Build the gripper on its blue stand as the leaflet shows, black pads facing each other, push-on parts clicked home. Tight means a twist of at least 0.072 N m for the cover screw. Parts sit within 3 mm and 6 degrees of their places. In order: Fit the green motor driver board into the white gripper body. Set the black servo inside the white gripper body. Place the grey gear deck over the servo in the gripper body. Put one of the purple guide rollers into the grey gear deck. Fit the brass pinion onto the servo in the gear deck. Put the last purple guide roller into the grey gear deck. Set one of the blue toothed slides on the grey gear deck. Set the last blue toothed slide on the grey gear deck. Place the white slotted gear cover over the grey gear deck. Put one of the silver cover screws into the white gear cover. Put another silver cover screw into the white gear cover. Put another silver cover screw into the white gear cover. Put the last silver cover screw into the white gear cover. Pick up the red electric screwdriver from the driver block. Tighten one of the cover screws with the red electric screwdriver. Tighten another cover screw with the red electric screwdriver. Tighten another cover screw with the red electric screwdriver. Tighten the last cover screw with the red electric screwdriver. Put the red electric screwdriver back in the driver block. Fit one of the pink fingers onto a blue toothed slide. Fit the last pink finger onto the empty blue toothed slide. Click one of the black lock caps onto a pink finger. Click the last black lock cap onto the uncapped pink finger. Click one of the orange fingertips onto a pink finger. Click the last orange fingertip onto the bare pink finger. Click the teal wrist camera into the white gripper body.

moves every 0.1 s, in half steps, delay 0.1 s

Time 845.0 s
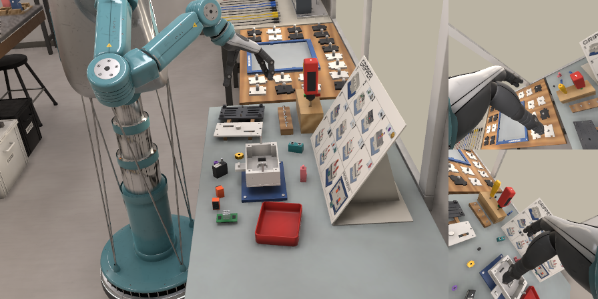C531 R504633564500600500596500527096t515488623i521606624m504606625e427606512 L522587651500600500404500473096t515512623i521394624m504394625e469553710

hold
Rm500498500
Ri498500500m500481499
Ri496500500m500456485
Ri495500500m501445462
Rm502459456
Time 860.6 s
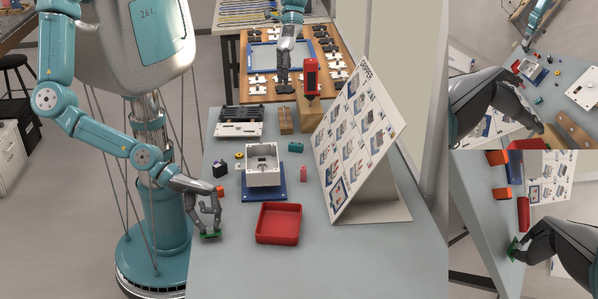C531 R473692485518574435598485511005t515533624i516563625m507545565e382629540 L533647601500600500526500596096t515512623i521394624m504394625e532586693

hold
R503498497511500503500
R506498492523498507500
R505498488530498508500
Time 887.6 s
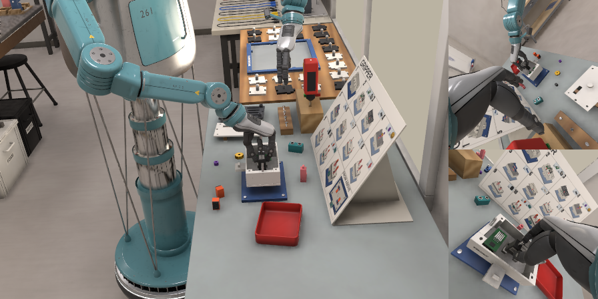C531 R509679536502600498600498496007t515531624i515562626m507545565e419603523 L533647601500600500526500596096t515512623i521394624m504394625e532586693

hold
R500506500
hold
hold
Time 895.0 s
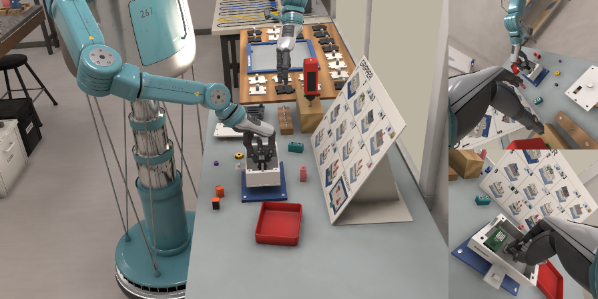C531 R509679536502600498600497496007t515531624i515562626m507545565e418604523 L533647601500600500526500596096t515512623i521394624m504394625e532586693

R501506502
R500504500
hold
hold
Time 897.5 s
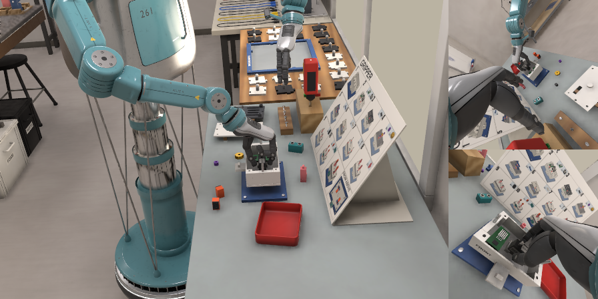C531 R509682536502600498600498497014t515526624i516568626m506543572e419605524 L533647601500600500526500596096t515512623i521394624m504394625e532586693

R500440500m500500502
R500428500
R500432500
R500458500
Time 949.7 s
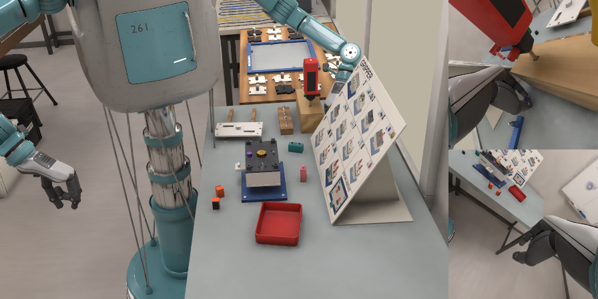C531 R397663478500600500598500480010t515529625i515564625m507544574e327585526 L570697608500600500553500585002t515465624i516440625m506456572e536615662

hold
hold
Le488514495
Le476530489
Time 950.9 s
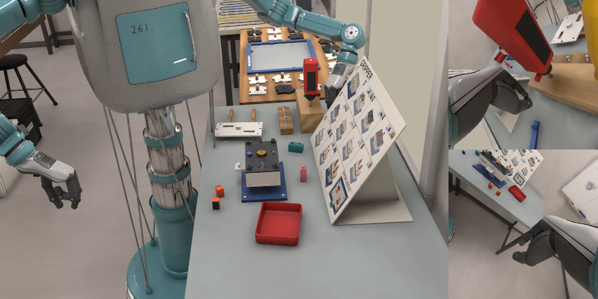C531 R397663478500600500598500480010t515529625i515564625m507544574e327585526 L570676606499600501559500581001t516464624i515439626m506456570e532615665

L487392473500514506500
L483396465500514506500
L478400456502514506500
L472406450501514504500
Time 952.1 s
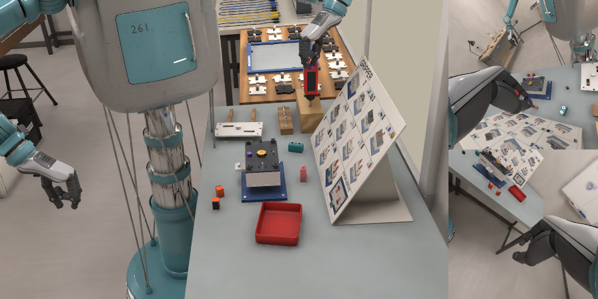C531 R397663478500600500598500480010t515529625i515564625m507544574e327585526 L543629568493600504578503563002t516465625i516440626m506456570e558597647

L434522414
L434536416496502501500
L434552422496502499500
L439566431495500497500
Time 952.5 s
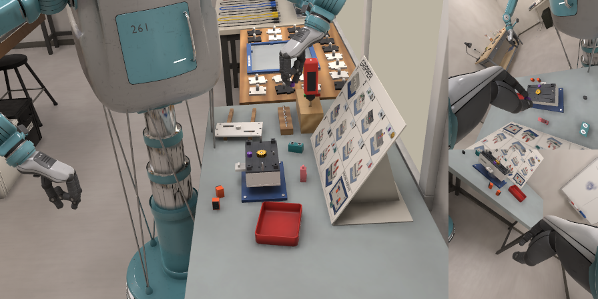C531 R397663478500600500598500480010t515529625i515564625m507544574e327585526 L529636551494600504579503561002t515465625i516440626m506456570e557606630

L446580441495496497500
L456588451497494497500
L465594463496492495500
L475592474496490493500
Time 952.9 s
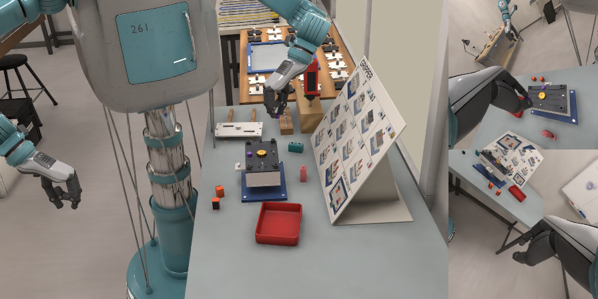C531 R397663478500600500598500480010t515529625i515564625m507544574e327585526 L519654541496600502577501564002t515464625i516440626m506456570e550617622

L485582486496490493500
L491568492496492495500
L495552497
L498534501498498499500
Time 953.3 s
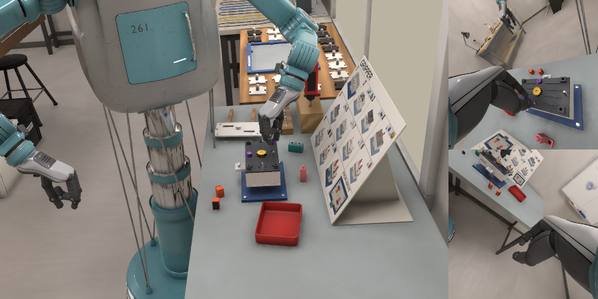C531 R397663478500600500598500480010t515529625i515564625m507544574e327585526 L517668539500600500574500568002t515465625i516440626m506456570e546621623

L501518502499498498500
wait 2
L500500500
L500502500
L500506500
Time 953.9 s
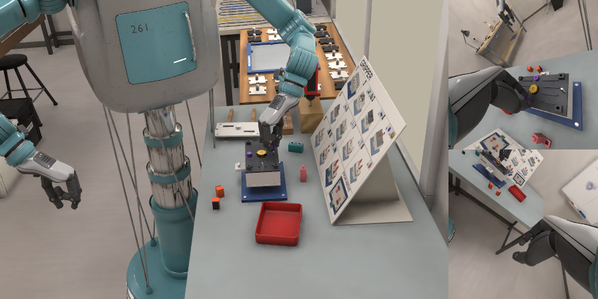C531 R397663478500600500598500480010t515529625i515564625m507544574e327585526 L517671539500600500573500568002t515465625i516440626m506456570e544623624

L500508500
L500508500
L500506500
L500504500
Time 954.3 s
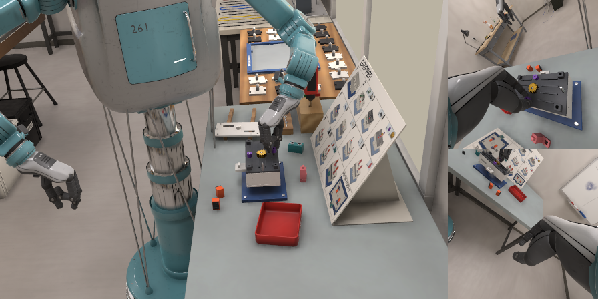C531 R397663478500600500598500480010t515529625i515564625m507544574e327585526 L517673539500600500573500568002t515465625i516440626m506456570e544623624

L500504500
hold
hold
hold
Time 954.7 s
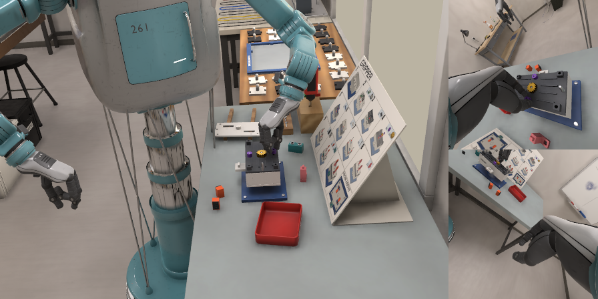C531 R397663478500600500598500480010t515529625i515564625m507544574e327585526 L517674539500600500573500568002t515465625i516440626m506456570e544623624

L500506500
L500512500
L500510500
L500506500t501497499i500502499
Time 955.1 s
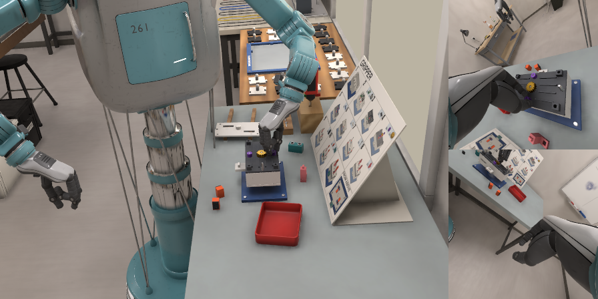C531 R397663478500600500598500480010t515529625i515564625m507544574e327585526 L517675539500600500573500568002t515465625i516440626m506456570e543624624

Lt500499500i500501500
Lt500501500i500499500
Li500498500
Lt500502500i500498500
Lt500503500i500497500
Lt500505500i500495500
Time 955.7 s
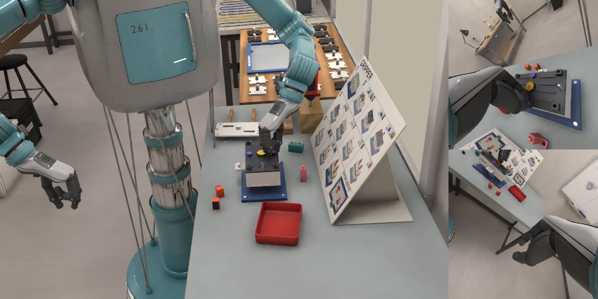C531 R397663478500600500598500480010t515529625i515564625m507544574e327585526 L517675539500600500573500568004t516466625i516438625m506456570e543624624

Lt500505500
Lt500505500i499495500
hold
hold
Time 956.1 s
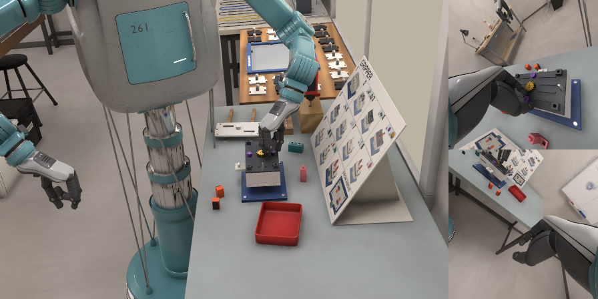C531 R397663478500600500598500480010t515529625i515564625m507544574e327585526 L517675539500600500573500568013t515472625i516433625m506456570e543624624

Lt500499500
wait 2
L500480500t500499500i500500501
L501460502t499501500i499502500m500500505
L509452508500504500500m500500502
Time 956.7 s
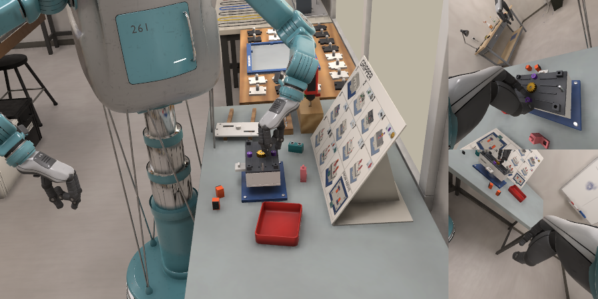C531 R397663478500600500598500480010t515529625i515564625m507544574e327585526 L517671539500600500573500568012t515471625i515432626m506457571e544622624

L519454519502508499500t500501500m500500502
L535456537503512497500i500501500m500500502
L549460556503516497500e531460539
L559468570504520499500
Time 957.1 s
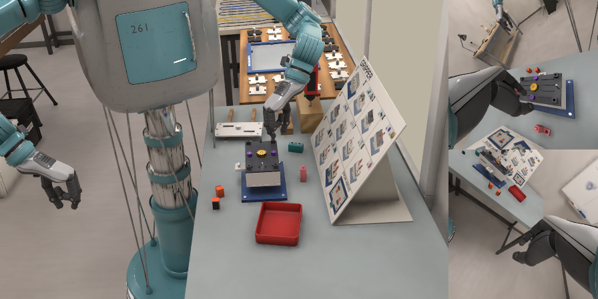C531 R397663478500600500598500480010t515529625i515564625m507544574e327585526 L524662547502600501578497562012t515472625i515434626m506457574e550616629

L563474577504520499500
L566478580504522499500
L565482582506522498500
L565486582506522498500
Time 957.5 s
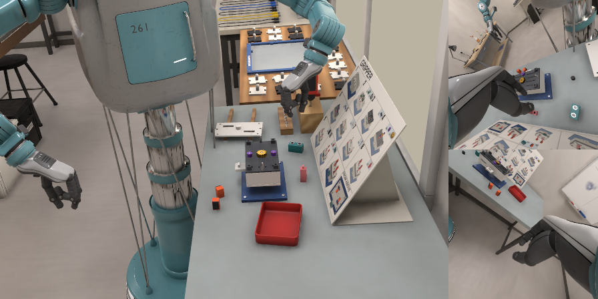C531 R397663478500600500598500480010t515529625i515564625m507544574e327585526 L539657563504600503587495549012t515472625i515434626m506457574e557602641

L564490585506522498500
L563492587506524498500
L563494587506524500500e508438533
L562498586504524501500e501456529
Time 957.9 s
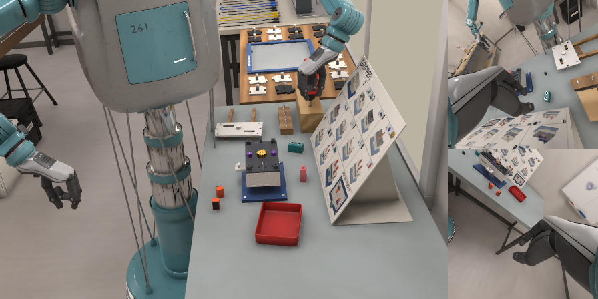C531 R397663478500600500598500480010t515529625i515564625m507544574e327585526 L553655582505600506594493533012t515472625i515434626m506457574e560587650

L561502588506526500500e494478527
L559506591506526500500e489498524
L557508589506526500500e489502520
L555514592509528501500
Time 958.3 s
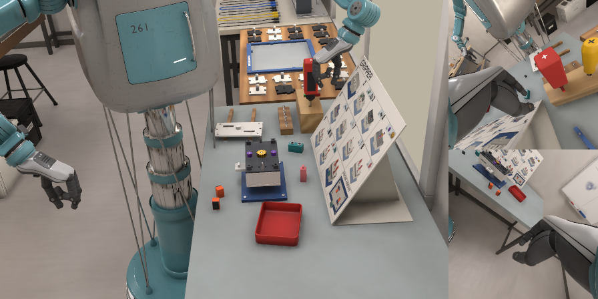C531 R397663478500600500598500480010t515529625i515564625m507544574e327585526 L564655598505600507598494517012t515472625i515434626m506457574e559585654

L555520590511528501500
L552530589511528501500
L550540587511530501500
L546552582511530501500
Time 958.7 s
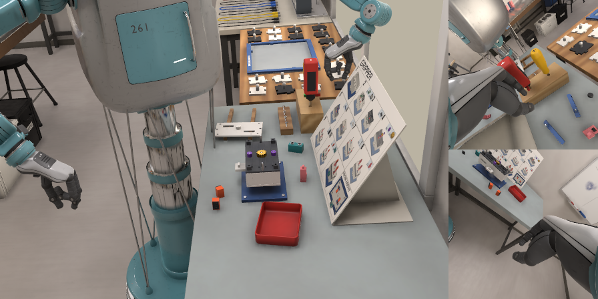C531 R397663478500600500598500480010t515529625i515564625m507544574e327585526 L577661619506599512600495492012t515472625i515434626m506457574e558584656

L540562576513530500500
L531572561513528500500
L522578544513528500500
L511576524511526501500
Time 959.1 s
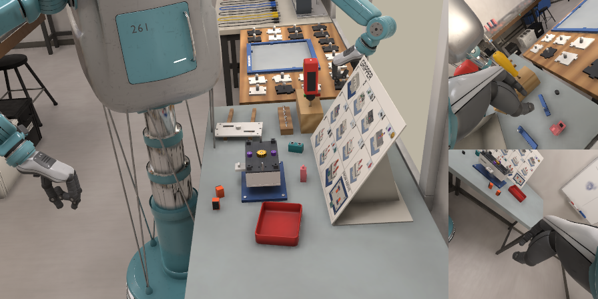C531 R397663478500600500598500480010t515529625i515564625m507544574e327585526 L584673631507598518597498474012t515472625i515434626m506457574e559588652

L505566509511520501500
L501552502506512500500
L499538498504506499500
L499522498
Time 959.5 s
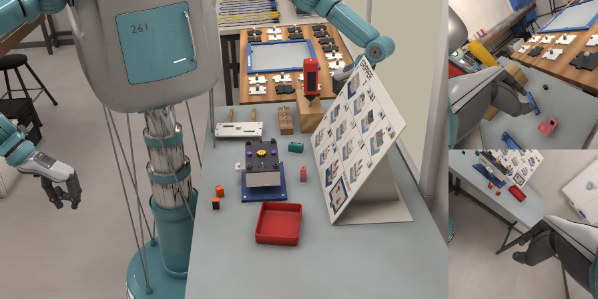C531 R397663478500600500598500480010t515529625i515564625m507544574e327585526 L585687634508597522593501462012t515472625i515434626m506457574e556603644

hold
hold
hold
L501510498
L503522497
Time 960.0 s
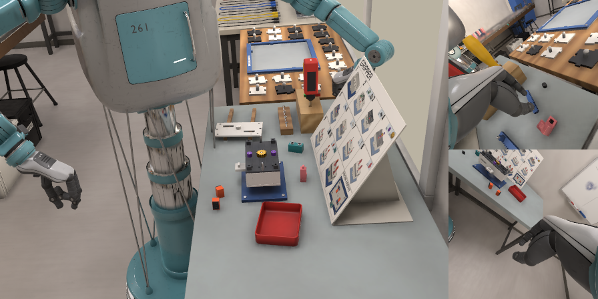C531 R397663478500600500598500480010t515529625i515564625m507544574e327585526 L585688634509597523592500462012t515472625i515434626m506457574e555604643

L503528497
L501526498
L500520500
L500514500
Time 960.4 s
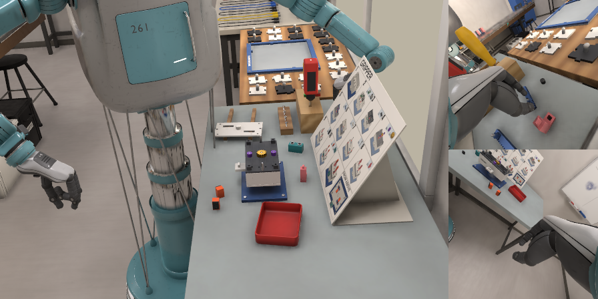C531 R397663478500600500598500480010t515529625i515564625m507544574e327585526 L586693633509597523593500462012t515472625i515434626m506457574e554607639

hold
hold
hold
Lt500494500i501506500
hold
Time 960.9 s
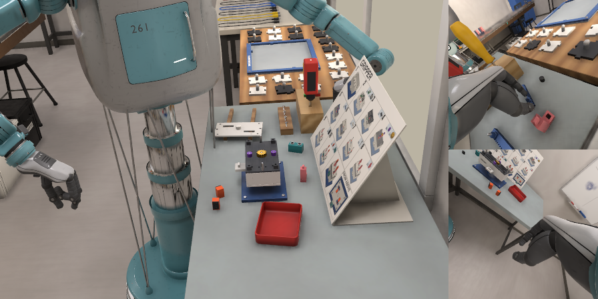C531 R397663478500600500598500480010t515529625i515564625m507544574e327585526 L586694633509597522592500462011t515472625i515434626m506457574e554609637

Lt500494500i501506500
Lt499494500i500506500
Lt500495500i500506500
Lt500494500i501506500
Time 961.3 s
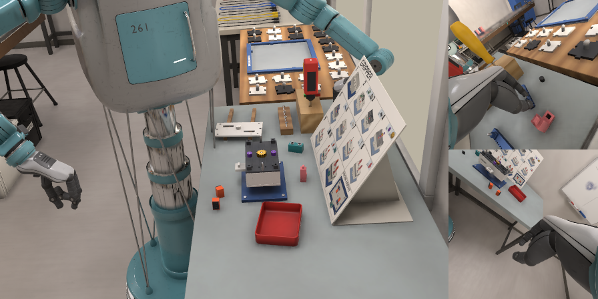C531 R397663478500600500598500480010t515529625i515564625m507544574e327585526 L586694633509597522592500462000t515464625i516442626m506457574e554609637

Lt500498499i500503499
Lt500494498i501506498m500500498
Lt501493497i501507497m500500497
Lt501492498i501508498m500500497
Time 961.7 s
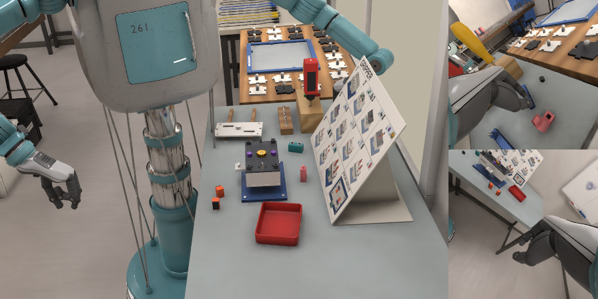C531 R397663478500600500598500480010t515529625i515564625m507544574e327585526 L586694633509597523592500462000t515463625i516444626m506457574e554609637

Lm500500497
Lm500500497
Lm500500497
hold
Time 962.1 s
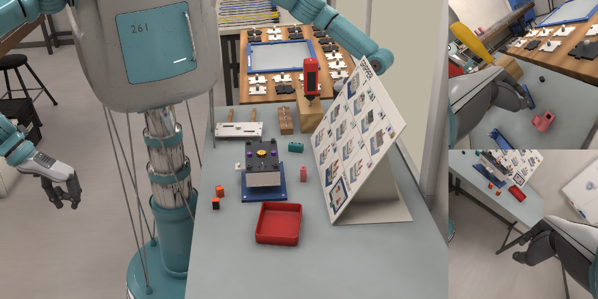C531 R397663478500600500598500480010t515529625i515564625m507544574e327585526 L586694633509597523592500462000t515463625i516445626m506457570e554609637

Lm500500497
L500488500
L500468500
L500456500500494500500
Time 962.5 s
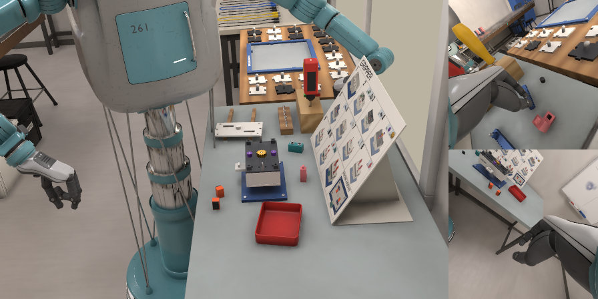C531 R397663478500600500598500480010t515529625i515564625m507544574e327585526 L586691633509597523592500462000t515462625i516445626m506456566e555606640

L499458498498482501500
L498464492498470501500
L495468489500464500500
L491472486500464500500
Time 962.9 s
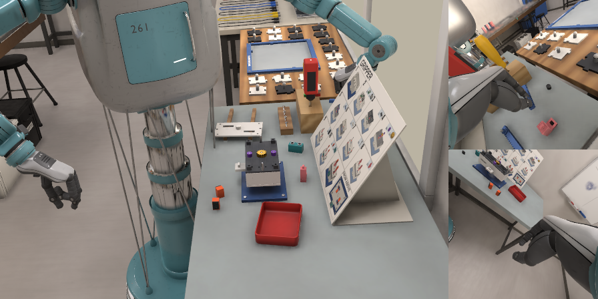C531 R397663478500600500598500480010t515529625i515564625m507544574e327585526 L585683632505597523598500480000t515462625i516445626m506456566e556602644

L490472480498462501500
L487474477499462502500
L484476476499464502500
L481478472498464501500
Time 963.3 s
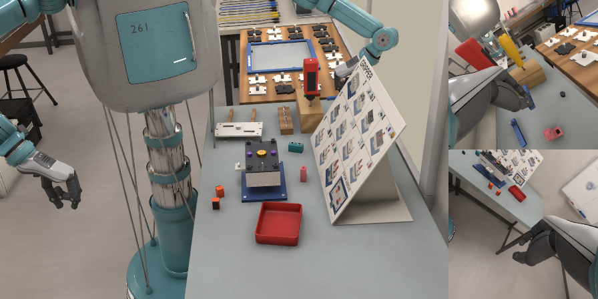C531 R397663478500600500598500480010t515529625i515564625m507544574e327585526 L582678627498597523600500507000t515462625i516445626m506456566e556599647

L481478472500462500500
L480480470500462500500
L477482467498462501500
L477482465498464501500
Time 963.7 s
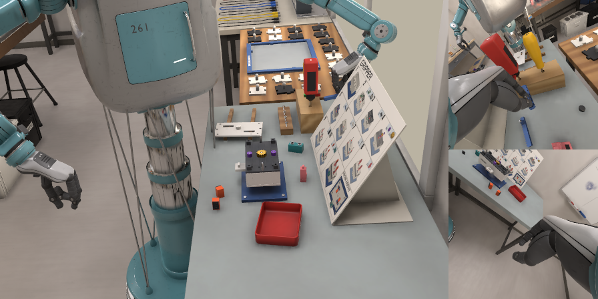C531 R397663478500600500598500480010t515529625i515564625m507544574e327585526 L577673621492597522594500535000t515462625i516445626m506456566e555597653

L474482464498464501500
L471484461498462501500e488490529
L471484459500462500500
L470484457500464500500
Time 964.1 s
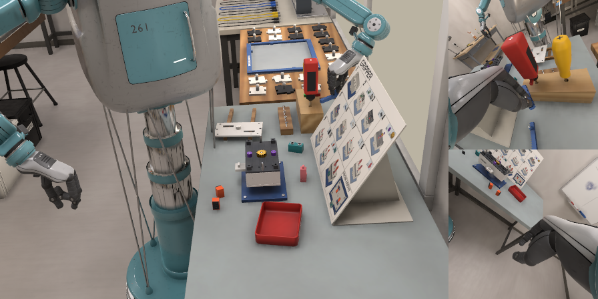C531 R397663478500600500598500480010t515529625i515564625m507544574e327585526 L571669612487597519581499559000t515462625i516445626m506456566e553594659

L465484454498464501500
L462484451498462501500
L461484447498462501500
L458484444498462501500
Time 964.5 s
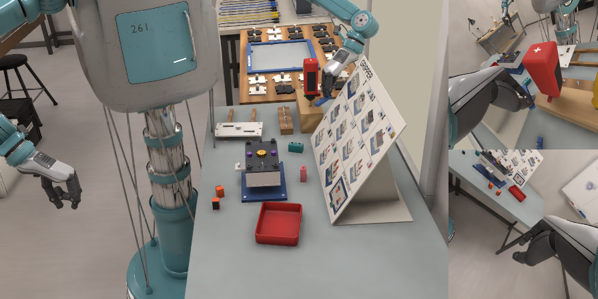C531 R397663478500600500598500480010t515529625i515564625m507544574e327585526 L563666602483598514562500579000t515462625i516445626m506456566e548596664

L452484439499462502500
L446484433501464502500e489502512
L439486425500464500500e497498505
L434486422498466501500e505500494
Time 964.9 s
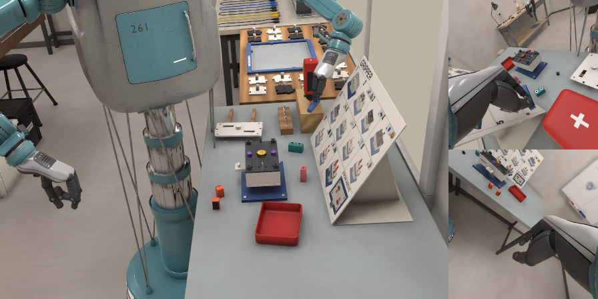C531 R397663478500600500598500480010t515529625i515564625m507544574e327585526 L553663589480597510541499591000t515462625i516445626m506456566e546597667

L433486418498468501500
L431488419498472501500
L429492417499476502500
L429496419501480502500e512542450
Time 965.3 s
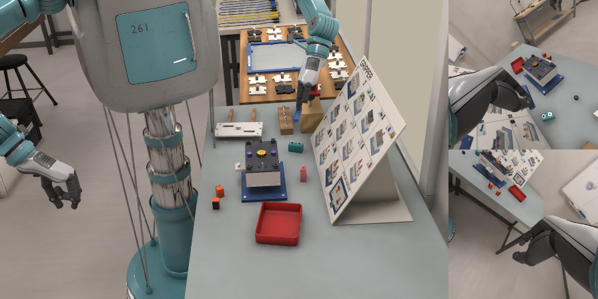C531 R397663478500600500598500480010t515529625i515564625m507544574e327585526 L535660570477597504518500598000t515462625i516445626m506456566e550598661

L429498419500482500500e491572444
L432502423498484501500
L436508430498488501500
L447518443498492501500
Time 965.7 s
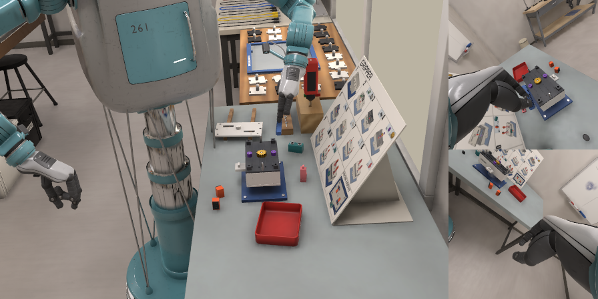C531 R397663478500600500598500480010t515529625i515564625m507544574e327585526 L521661554476597502507500600000t515462625i516445626m506456566e546614648

L459526456500494500500
L473532475
L488532489498498501500
L498526499
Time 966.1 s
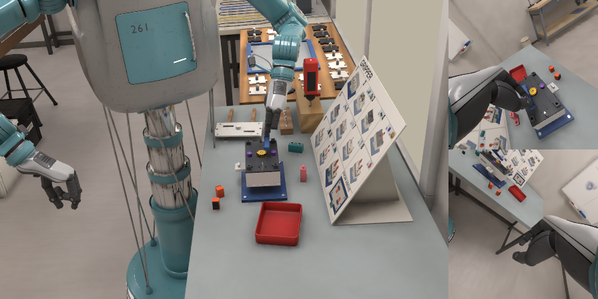C531 R397663478500600500598500480010t515529625i515564625m507544574e327585526 L514666548476597501504500600000t515462625i516445626m506456566e541622642

hold
hold
hold
L506502500500496515500
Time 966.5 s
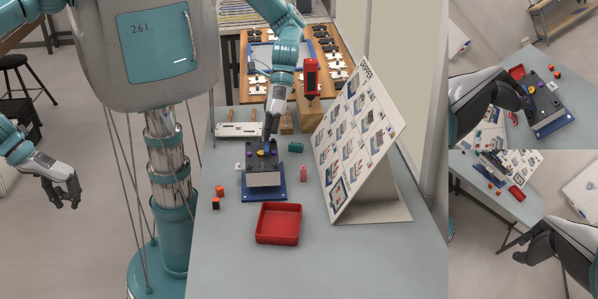C531 R397663478500600500598500480010t515529625i515564625m507544574e327585526 L514669548476597500503501600000t515462625i516445626m506456566e539623643

L511506501498494528500
L513508500495492533500
L513506500495492533500
L508506500498494520500
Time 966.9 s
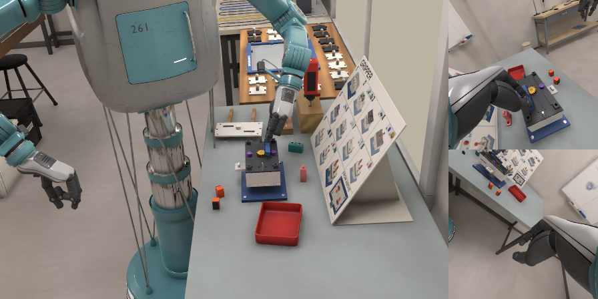C531 R397663478500600500598500480010t515529625i515564625m507544574e327585526 L515670548458591497499502600000t515462625i516445626m506456566e541621644

L504506501
L502504499
hold
L500502500500500494500
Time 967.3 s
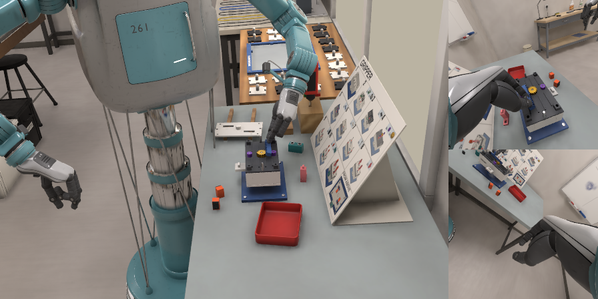C531 R397663478500600500598500480010t515529625i515564625m507544574e327585526 L516670547453588496497503600000t515462625i516445626m506456566e541621645

L496502501500500487500
L494502500501502489500
L496502499
L500504500500502500500
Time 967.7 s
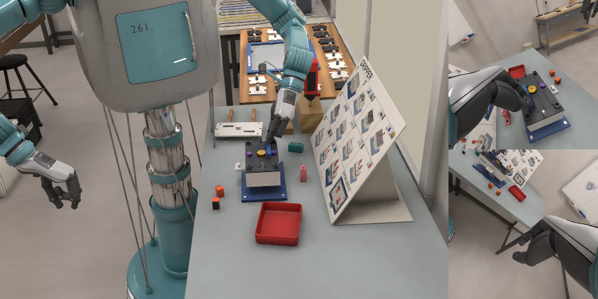C531 R397663478500600500598500480010t515529625i515564625m507544574e327585526 L516671547459591497498503600000t515462625i516445626m506456566e540621645

L500504500499502502500
L500504500499500502500
hold
L502502499
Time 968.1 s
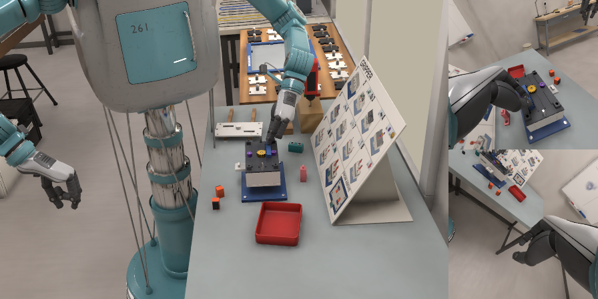C531 R397663478500600500598500480010t515529625i515564625m507544574e327585526 L516672548457590496498503600000t515462625i516445626m506456566e540621645

L502502501502498499500
L498502501501498491500
L494500500499500482500
L492502500500500479500
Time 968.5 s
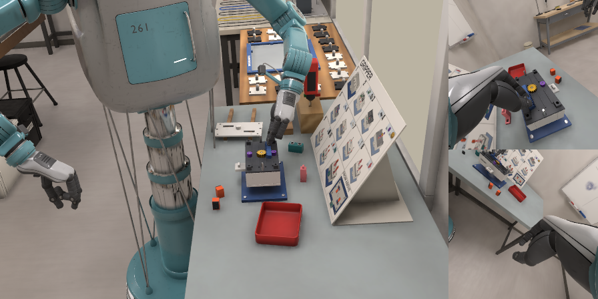C531 R397663478500600500598500480010t515529625i515564625m507544574e327585526 L516672548463593496497503600000t515462625i516445626m506456566e539622645

L492502500500500481500
L496502499500500487500
hold
hold
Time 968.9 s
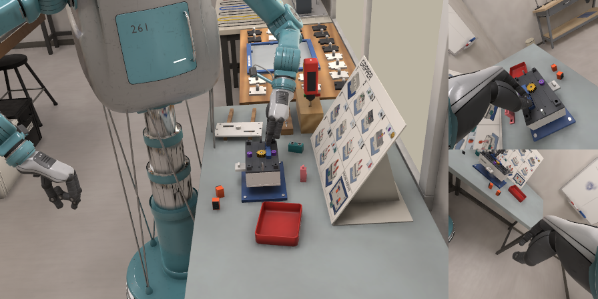C531 R397663478500600500598500480010t515529625i515564625m507544574e327585526 L515672548472596496498503600000t515462625i516445626m506456566e537624645

hold
Lt501495498i501506498m500499499
Lt500498499i500502499m500500499
Lt500501500i500499500m500501500
Lt500501500i500498500m500501501
Lt500502500i500498500
Lt500502500i500497500
L500500500t500506500i499494500m500500501
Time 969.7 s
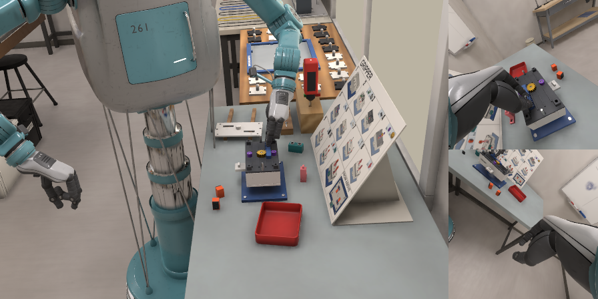C531 R397663478500600500598500480010t515529625i515564625m507544574e327585526 L515673548472596496498503600000t515465625i516442626m506457566e537624645

Lt500506500m500499503
Li499497499m500499504
Lt500502499m500499504
Lt500498500i500501500m500500502
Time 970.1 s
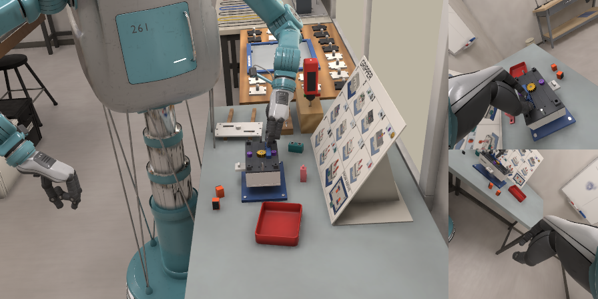C531 R397663478500600500598500480010t515529625i515564625m507544574e327585526 L515673548472596496498503600008t515470625i515438625m506456570e537624645

Lm500500502
Lt500498500m500500502
Lm500500502
Lm500500502
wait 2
